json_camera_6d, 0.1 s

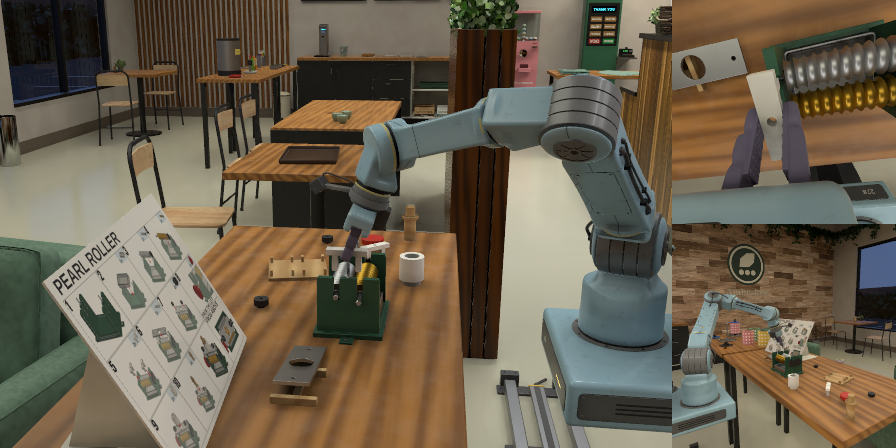R 23 45 1258, -34 89 31, 14 -27 95, 17. Base. Camera 547, 0 -96 -27
{"arm": {"position": [0.023, 0.045, 1.258], "rotation": [-0.929, -0.367, 0.034, 0.142, -0.272, 0.952], "gripper": 0.017}, "base": [0.000, 0.000, 0.000]}

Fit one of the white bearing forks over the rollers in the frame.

{"arm": {"position": [0.024, 0.048, 1.259], "rotation": [-0.931, -0.364, 0.033, 0.138, -0.267, 0.954], "gripper": 0.000}, "base": [0.000, 0.000, 0.000]}
